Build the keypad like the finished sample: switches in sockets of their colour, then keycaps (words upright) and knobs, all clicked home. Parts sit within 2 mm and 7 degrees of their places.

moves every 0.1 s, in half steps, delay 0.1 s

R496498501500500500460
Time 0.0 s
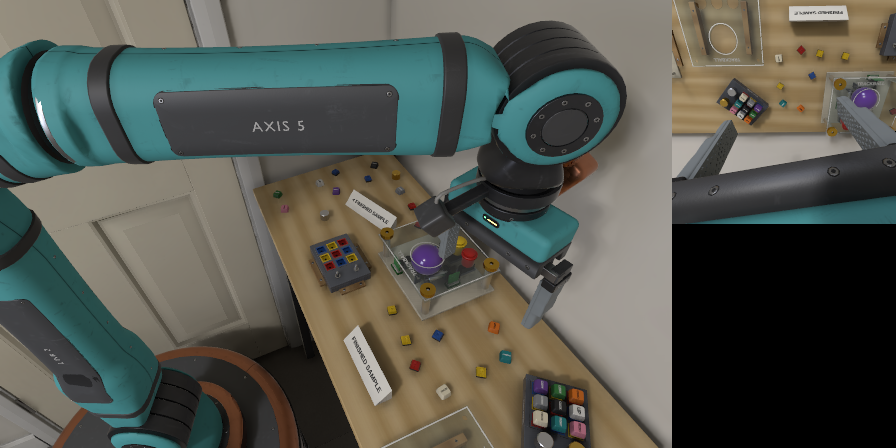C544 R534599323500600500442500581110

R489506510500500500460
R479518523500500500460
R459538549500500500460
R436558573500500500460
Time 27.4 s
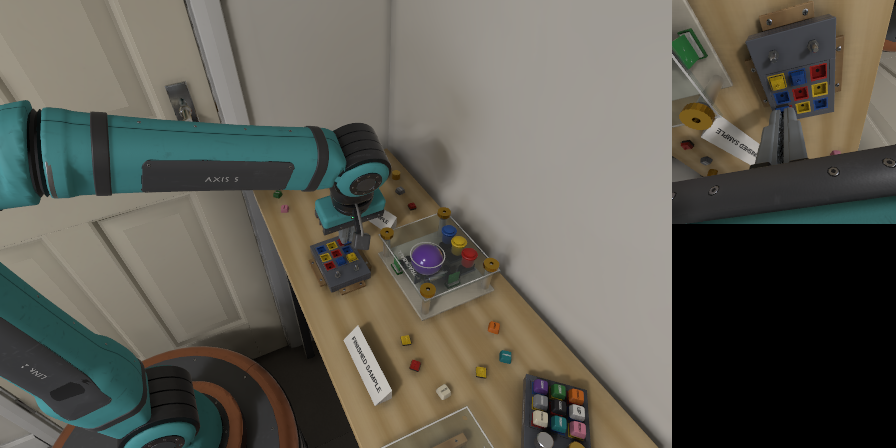C544 R492645387489596525408500461003

hold
hold
R500510498
R500522498
R500526498
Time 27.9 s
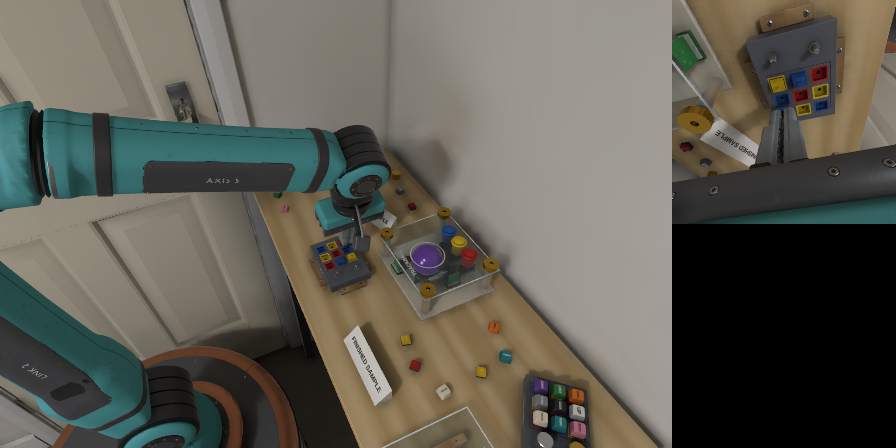C544 R492647387489596525408500461003

R498522498
R498518498
R498520500
R500522500
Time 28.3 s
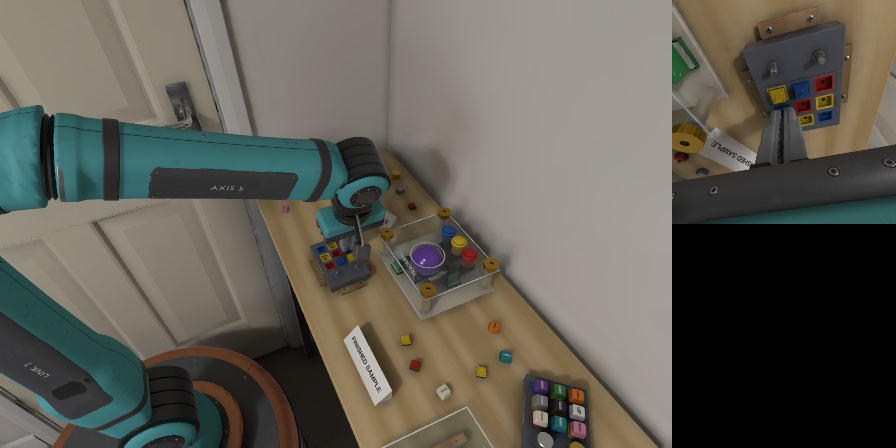C544 R492651387489596525408500461003

R500526500
R500514500
R500502500
R498498500
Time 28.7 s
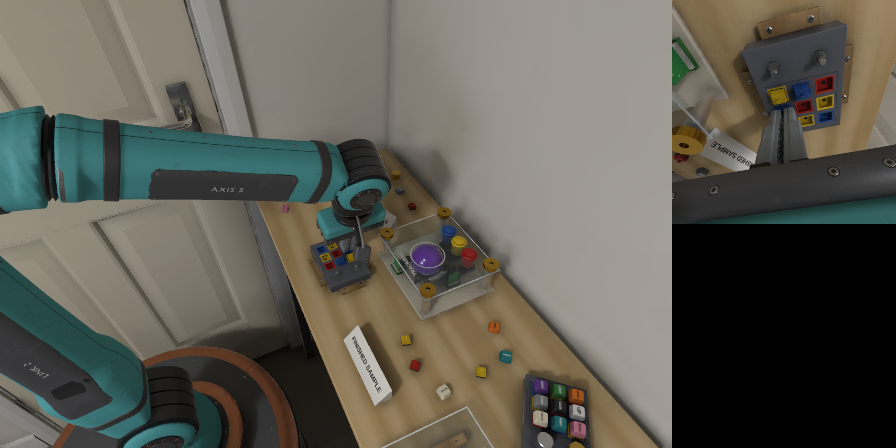C544 R492651387489596526408500461003

hold
hold
R498498498500500500510
R498498498500498500506
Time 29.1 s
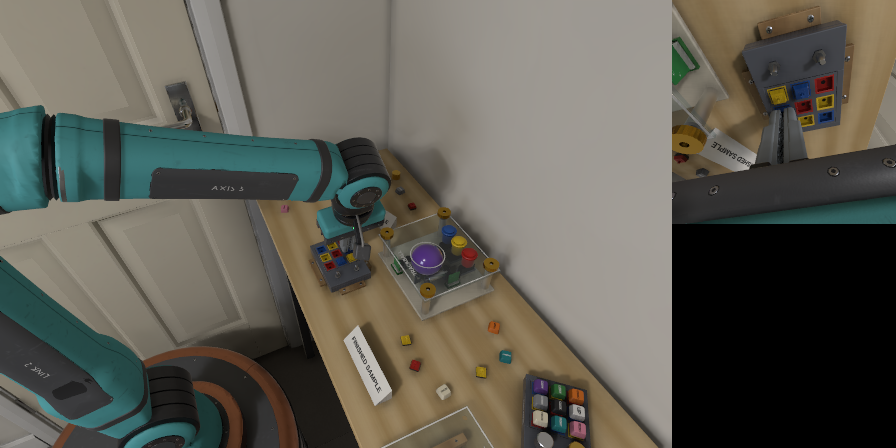C544 R492651387489596525408500461003

hold
hold
R500494500
R500478500
R502462502
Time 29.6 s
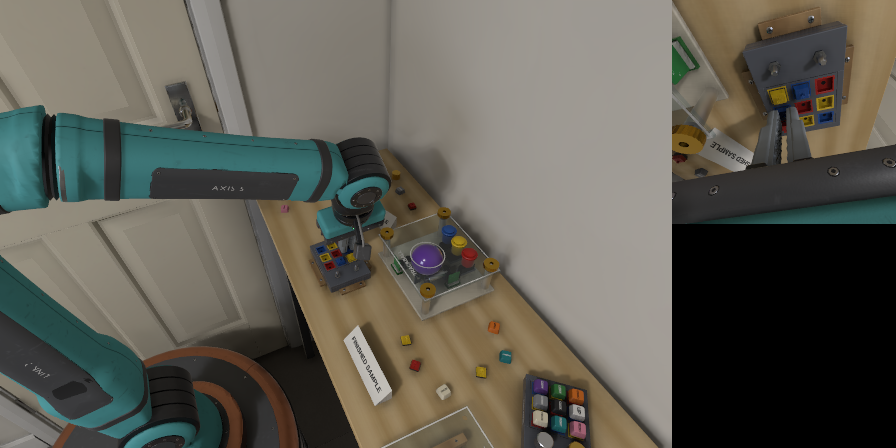C544 R492651387489596525408500460007

R514460514500502500500
R533472531500504500500
R563482557500506500500
R586484574500508500500
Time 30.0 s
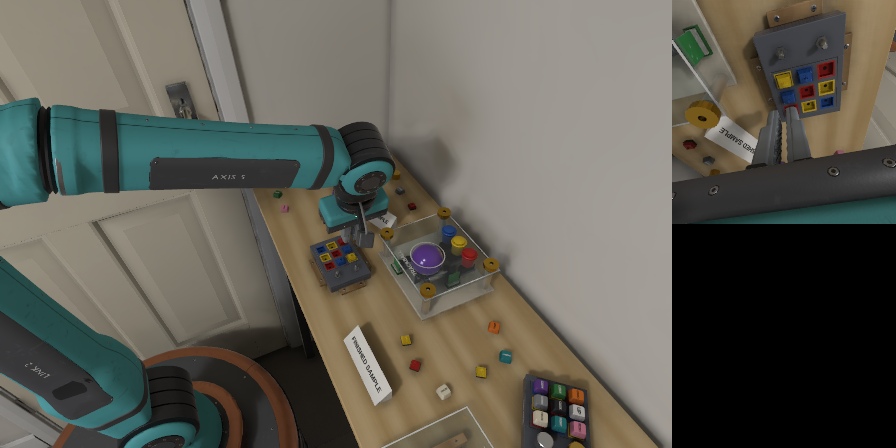C544 R494645389489596525408500461007

R598488584502508500500
R601494588502510500500
R599504588502510498500
R598510584500510498500
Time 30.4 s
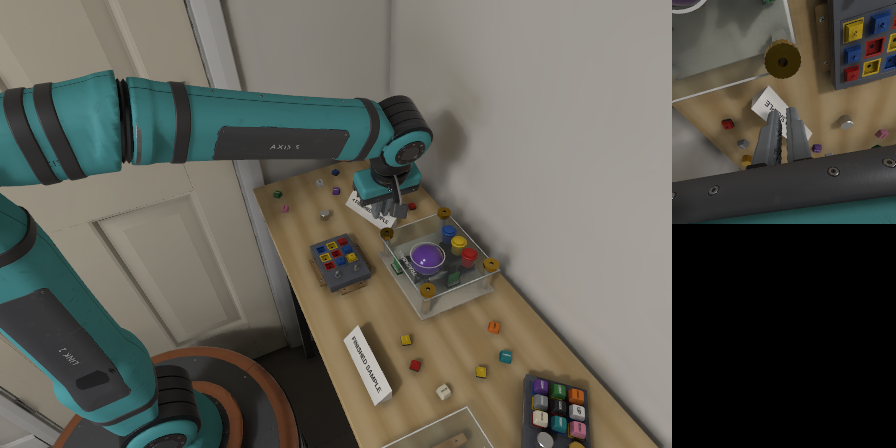C544 R511643404490596526406499466007

R582514570
R561512553502504500500
R533506529
R512502512
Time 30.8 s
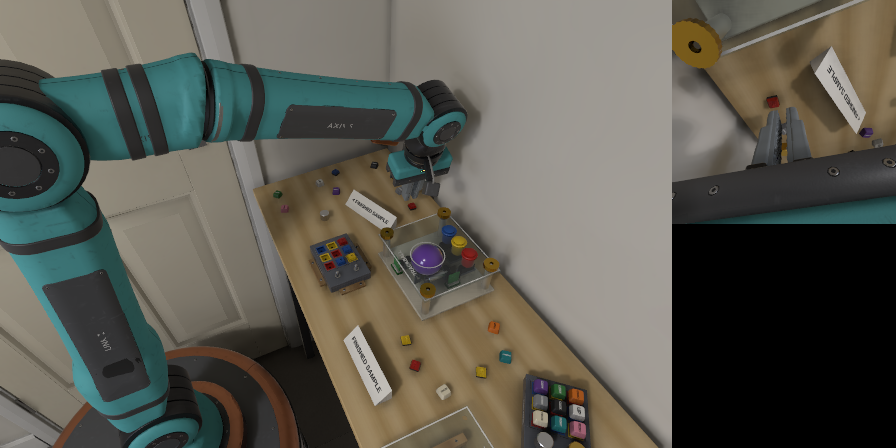C544 R526646418491596526405499470007

hold
hold
hold
R499520504
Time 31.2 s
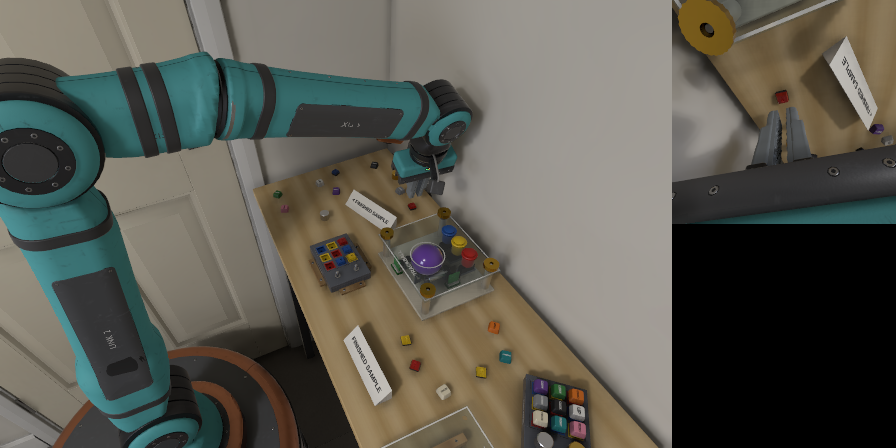C544 R528646419492596527404500471007

R497542507
R497550507
R499536504
R498518500
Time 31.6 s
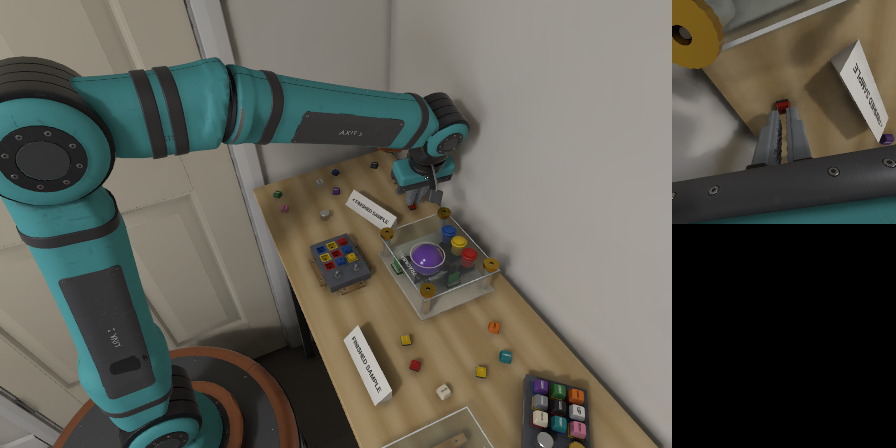C544 R528653420492596527404500471007

hold
hold
hold
hold
R498500500500500500493
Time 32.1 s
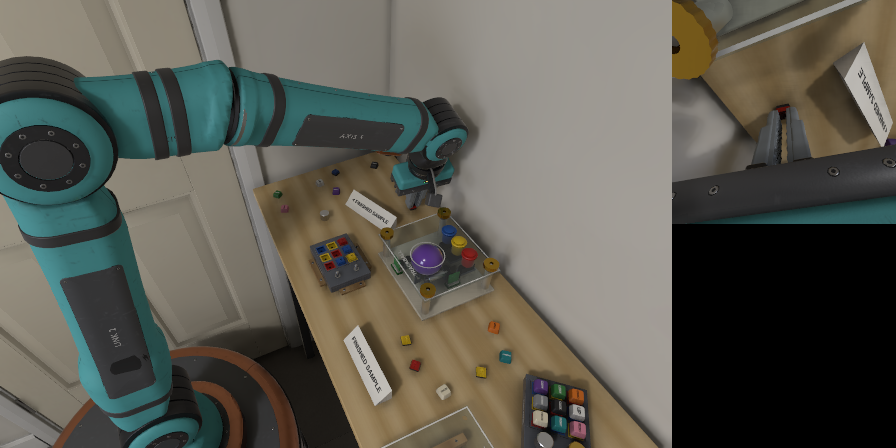C544 R528655420492596527404500471007

hold
hold
hold
R498492498
R498478498
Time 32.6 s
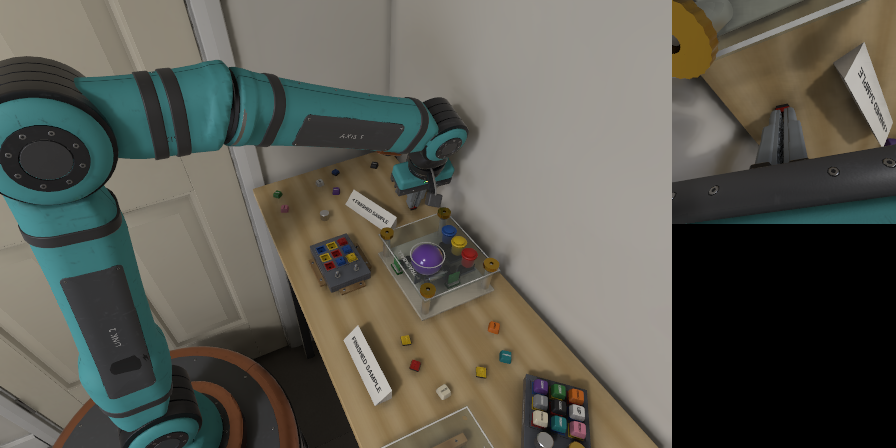C544 R528655420492596527404500471003

R489462492
R473456480500498500500
R445452456500496500500
R416448430500494500500
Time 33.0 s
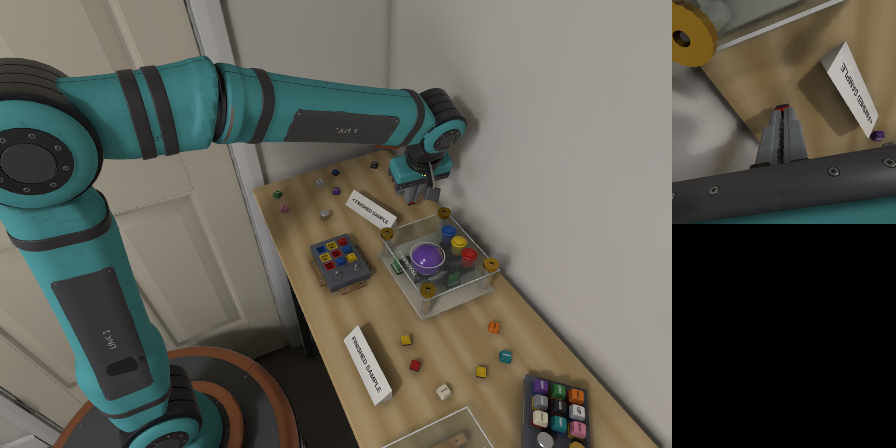C544 R525649418492596527405500470003

R395450411500492500500
R381466401498490500500
R377488398498490500500
R377504396498490500500
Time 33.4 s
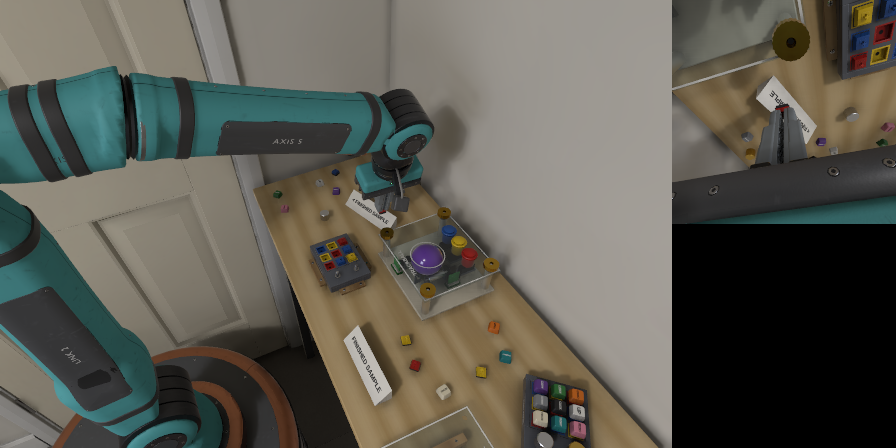C544 R507642403491596526406501465003

R388512406498492500500
R412514427
R442514452498496502500
R472514476
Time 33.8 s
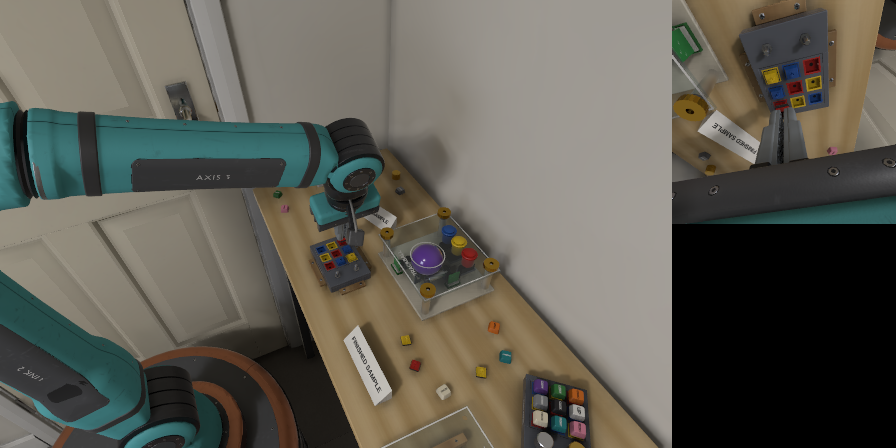C544 R489644387490596526408501461003

R491512491
R500506498500500500500
hold
R498498498
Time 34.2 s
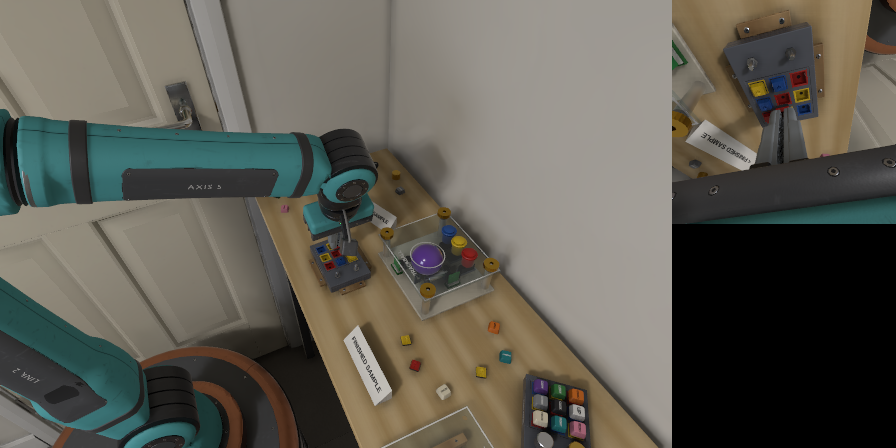C544 R487646385489596525408500460003

hold
hold
R498512500
R498522500
R498526498
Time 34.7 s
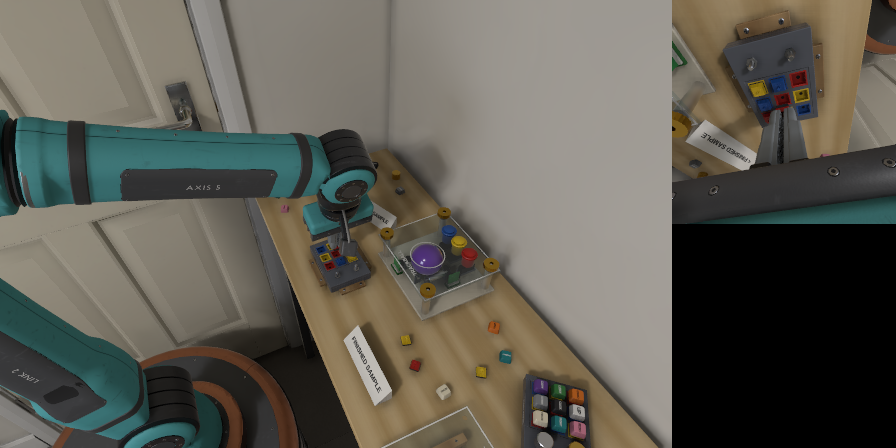C544 R487646385489596525408500460003

R498520498
R498518498
R498520500
R500524500
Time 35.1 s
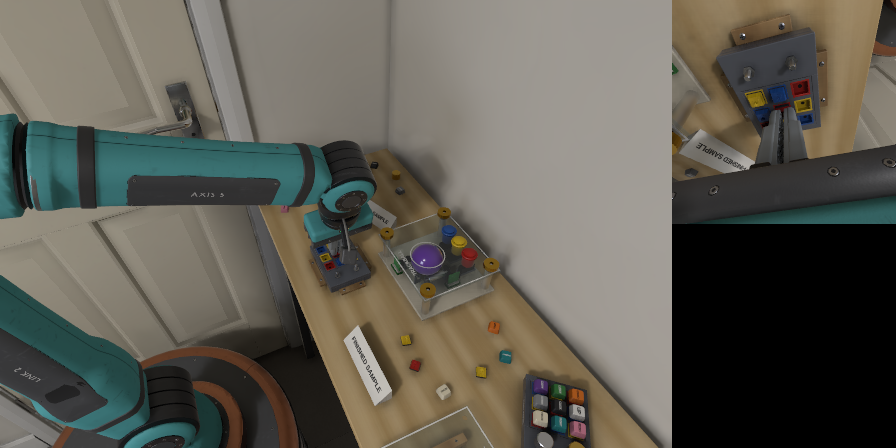C544 R486651385489596525408500460003

R498528500
R498516500
R498502500
R498498500
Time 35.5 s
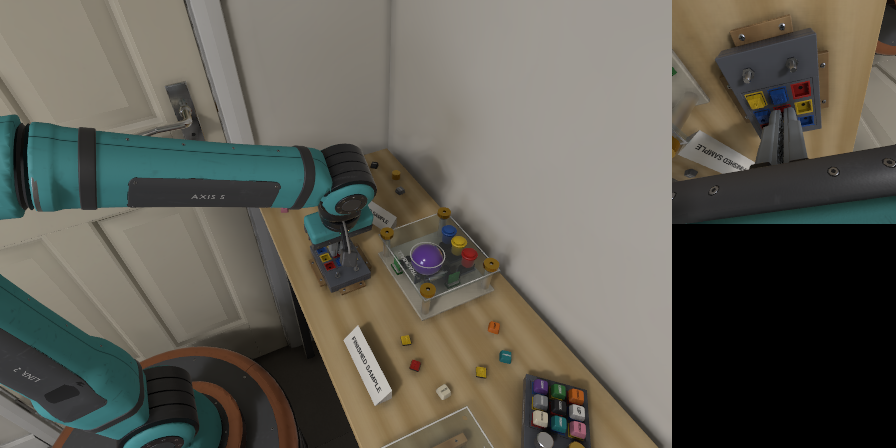C544 R487651385489596526408500460003

hold
hold
R498498498500500500510
R498498498500500500506
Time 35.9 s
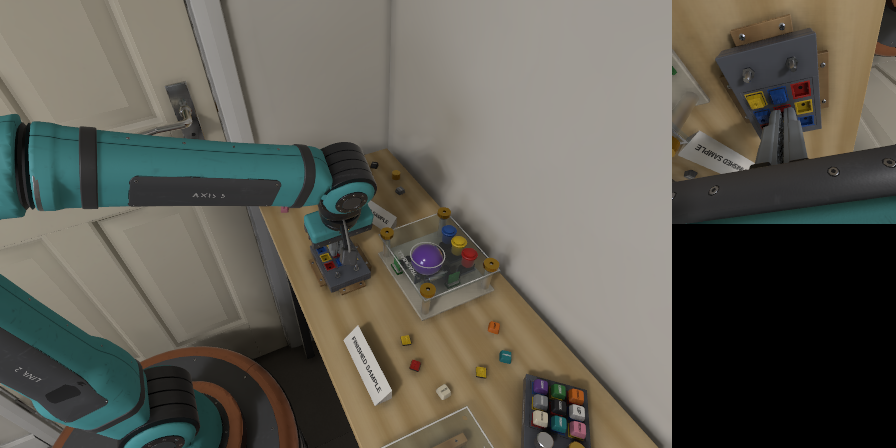C544 R487651385489596525408500460003

hold
hold
R500496500
R500478500
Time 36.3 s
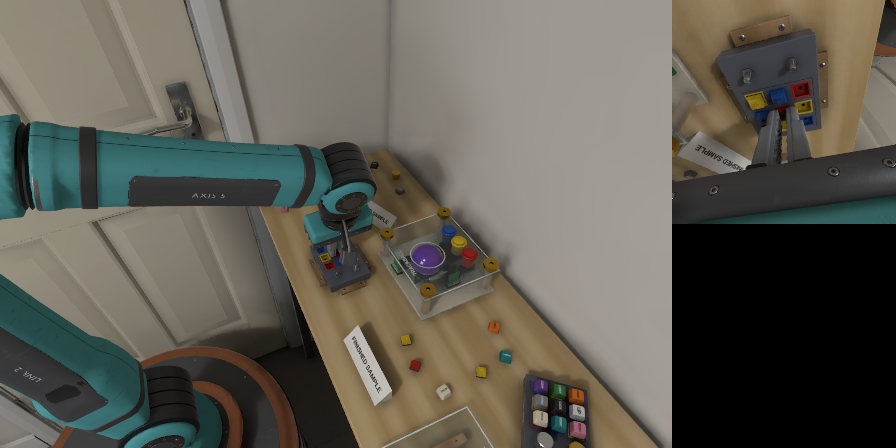C544 R486651385489596525408500460007

R499462496
R507460481500504498500
R518472461500510498500
R539480425500526500500
